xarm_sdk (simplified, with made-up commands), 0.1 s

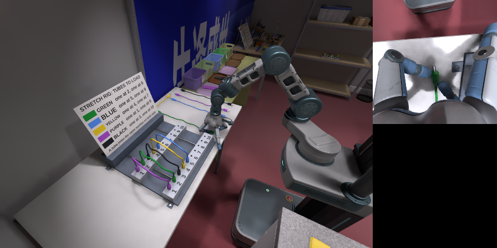R 548 -24 793, 0 0 -100, 80 59 0, 27, tips 0 -23 128, 125 0 137, 0 23 127, -126 0 137. Base. Camera 384 711 1515, 31 -69 -66, -91 -42 1
arm.set_servo_cartesian([547.7, -23.7, 793.2, 180.0, -0.1, 126.4])
arm.set_gripper_position(142)
arm.move_thumb(0.0, -22.7, 127.8)
arm.move_index(125.0, 0.0, 137.2)
arm.move_middle(0.0, 23.0, 127.2)
arm.move_ring(-125.5, 0.0, 136.7)
base.move(0.0, 0.0, 0.0)

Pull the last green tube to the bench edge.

arm.set_servo_cartesian([547.6, -24.2, 788.4, 180.0, -0.3, 126.5])
arm.move_thumb(0.0, -22.7, 127.9)
arm.move_index(125.9, 0.0, 136.2)
arm.move_middle(0.0, 22.9, 127.2)
arm.move_ring(-124.1, 0.0, 137.6)
base.move(0.0, 0.1, 0.0)
